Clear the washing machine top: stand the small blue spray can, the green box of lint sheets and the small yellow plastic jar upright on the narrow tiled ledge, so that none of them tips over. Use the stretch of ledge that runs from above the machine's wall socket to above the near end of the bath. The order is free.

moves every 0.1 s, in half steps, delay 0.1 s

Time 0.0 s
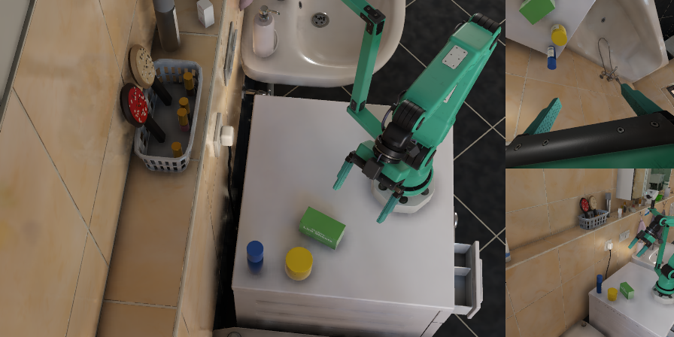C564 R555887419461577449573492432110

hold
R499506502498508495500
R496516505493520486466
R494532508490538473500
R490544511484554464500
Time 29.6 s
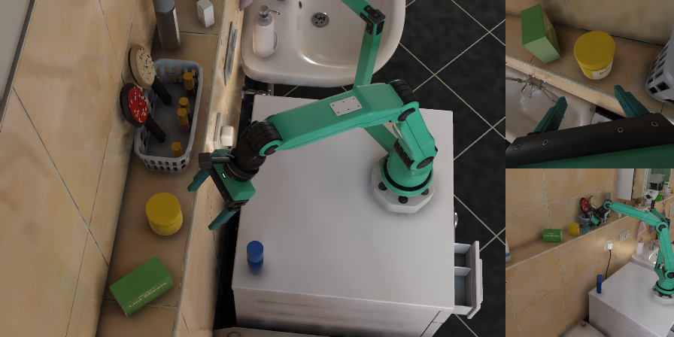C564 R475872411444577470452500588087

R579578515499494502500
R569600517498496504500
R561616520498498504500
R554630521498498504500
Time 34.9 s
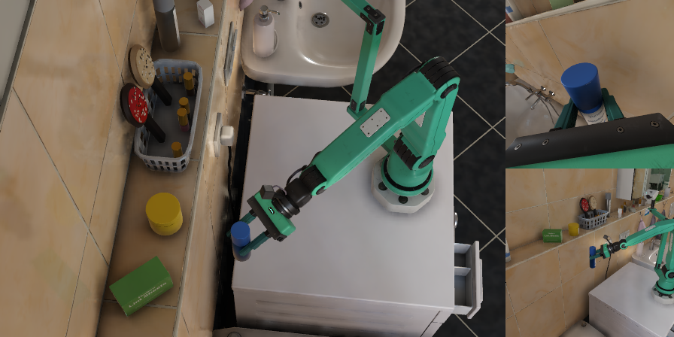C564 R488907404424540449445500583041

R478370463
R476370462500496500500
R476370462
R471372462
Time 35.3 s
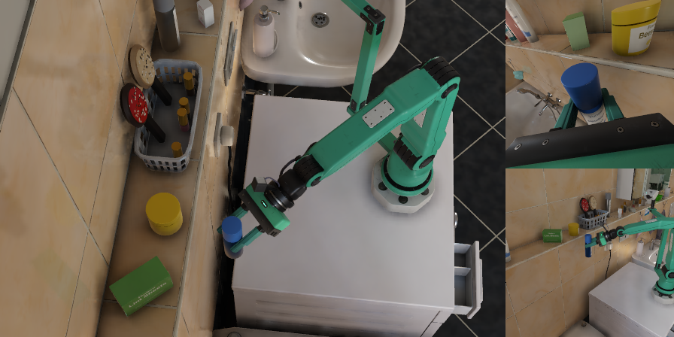C564 R484885398425540448443500582041

R467374462499498502500
R456380462
R447386462
R431410468499502502500
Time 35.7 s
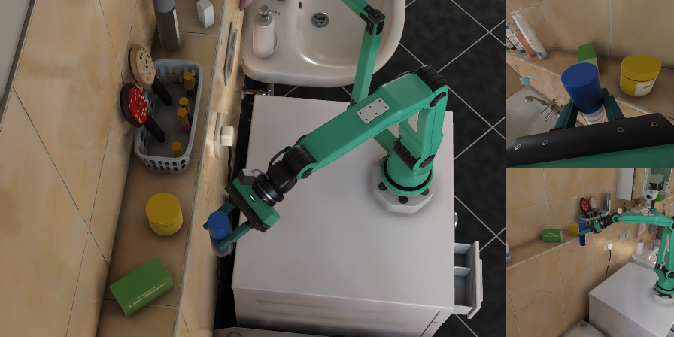C564 R478863391426540447442500581041

R416434476499506502500
R405466487499508502500
R403488495499508502500
R415504502499508502500
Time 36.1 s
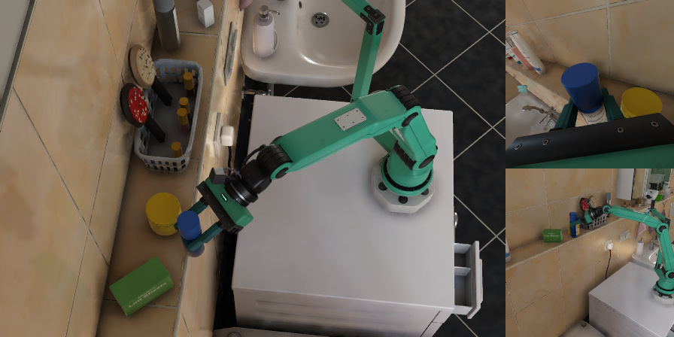C564 R463853387424540449444500583041

R437508504499506502500
R463506505
hold
hold
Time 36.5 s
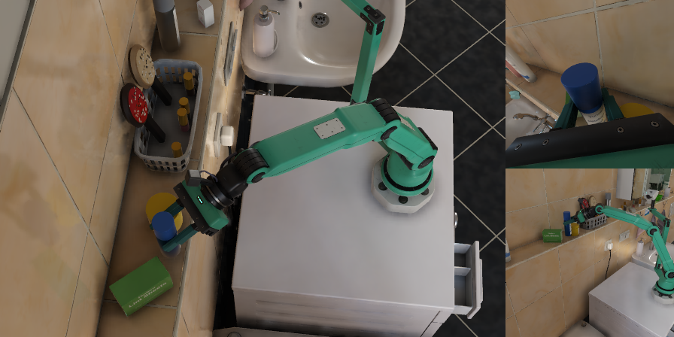C564 R453854388422540452447500585041

hold
hold
R486496502500502500500
R472494503
R450496503500506500500
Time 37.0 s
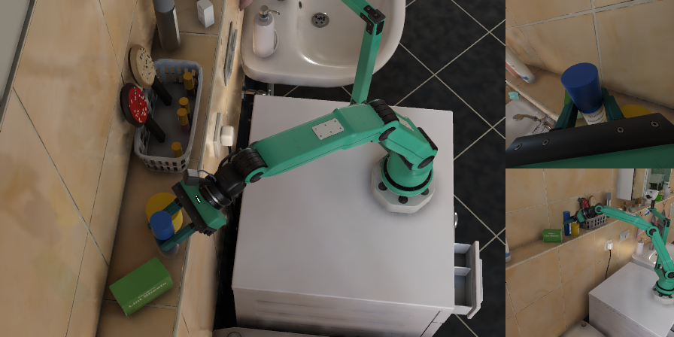C564 R452854388422540452448500585041

R438498504498506499500
R436510505498506499500
R446518508500506500500
R462526506
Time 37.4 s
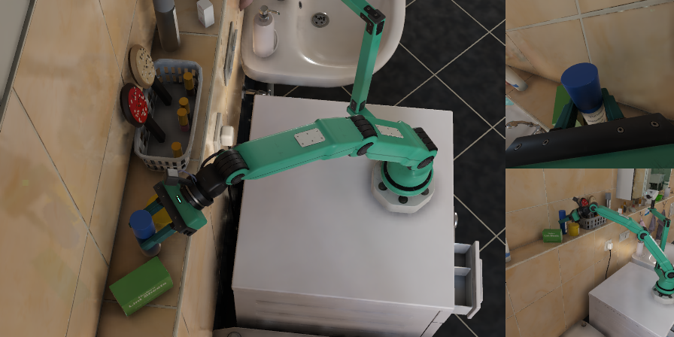C564 R442855388420540455451500587041

R476526509
R488524507500502500500
R494520508
R497514505
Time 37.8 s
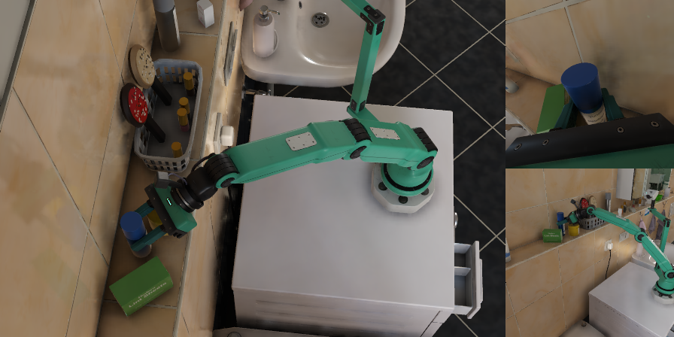C564 R437859390420540456452500588041

hold
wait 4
R500502500500500500518
hold
hold
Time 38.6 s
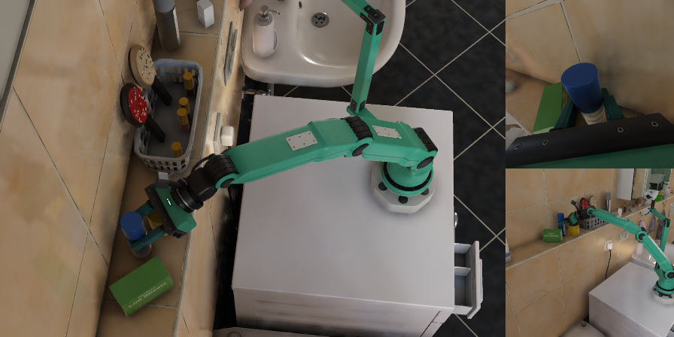C564 R437860390419540456452500588041

hold
hold
hold
R505496503
R513490510
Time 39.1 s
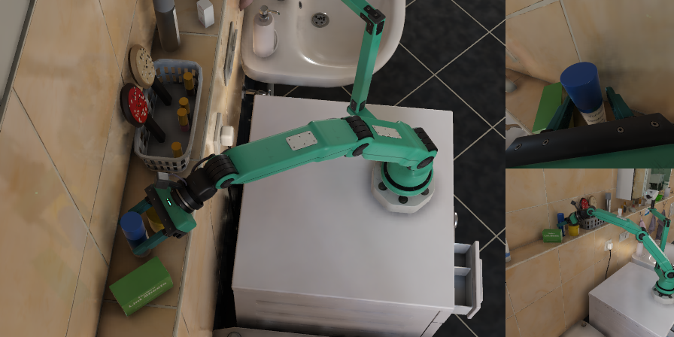C564 R437860390420540456452500588059

R524482515
R530478521
R535474521
R538472522
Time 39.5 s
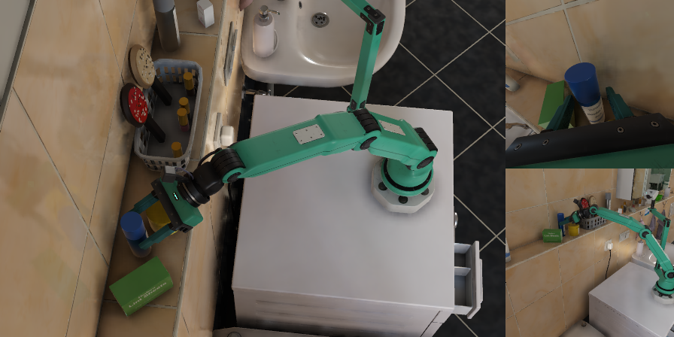C564 R441857393419540456452500588059

R546462524
R556450526
R564436528500500500540
R567426531500500500540
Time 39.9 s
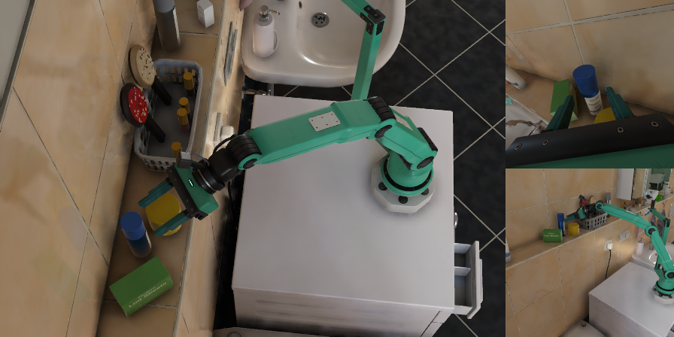C564 R450850397419540456452500588059

R563424531500500500540
R555428530500500500527
R544442525
R533456520
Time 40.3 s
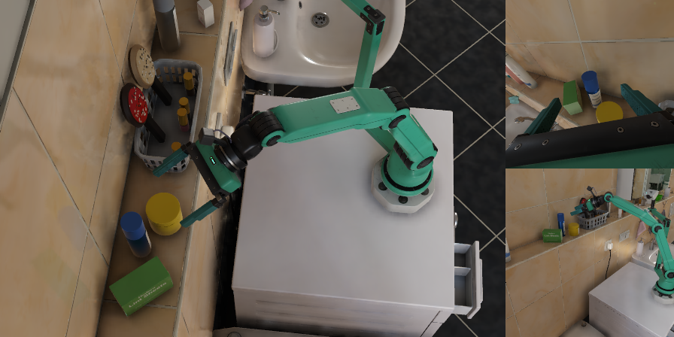C564 R460838402419540456452500588109

R521470512
R510484507
hold
hold
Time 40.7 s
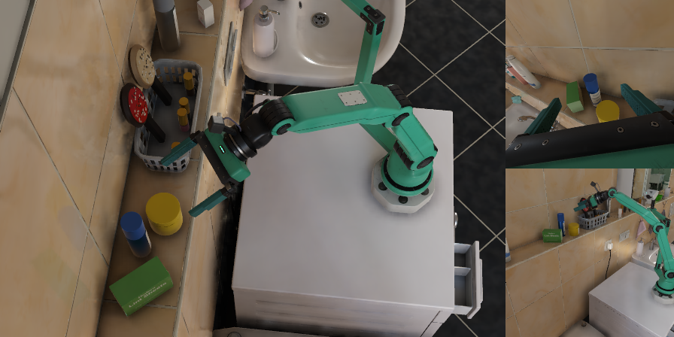C564 R464833404419540456452500588109

hold
hold
hold
hold
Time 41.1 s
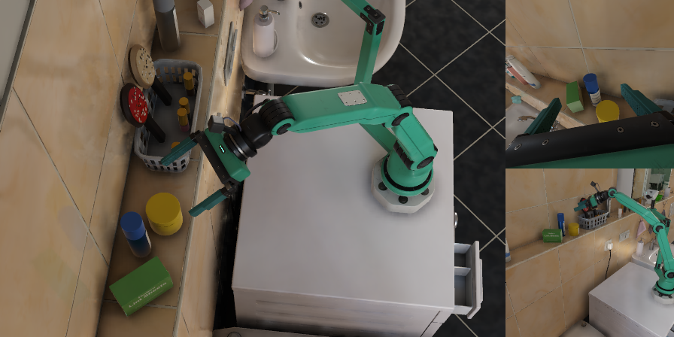C564 R464833404419540456452500588109

hold
hold
hold
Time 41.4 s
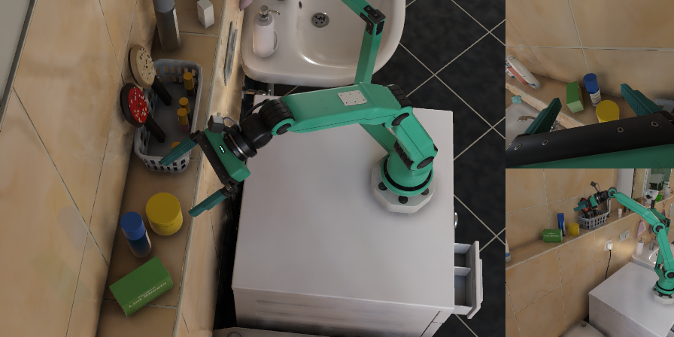C564 R464833404419540456452500588109

hold
hold
hold
hold
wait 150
done
